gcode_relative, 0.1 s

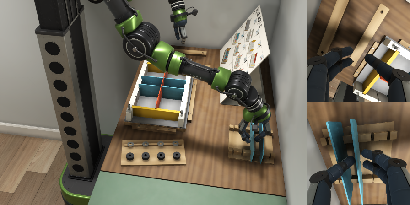R 685 -327 924, 5 -1 -100, -100 2 -5, 13, tips 0 -16 145, 12 14 146, -12 14 146. L 371 176 1010, 11 10 -99, 42 -91 -4, 22, tips 0 20 145, 12 -19 146, -12 -19 146. Base. Camera 496 -1257 1833, -14 75 -64, 98 17 0

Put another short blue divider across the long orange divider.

T1 G91 G1 X0.0 Y0.0 Z0.0 A0.0 B0.0 C0.0 S6.8
T1 M100 (thumb) 0.0 1.5 0.0
T1 M100 (index) 0.0 -2.1 0.0
T1 M100 (middle) 0.0 -2.0 0.0
T2 G91 G1 X0.0 Y0.0 Z0.0 A0.0 B0.0 C0.0 S22.0
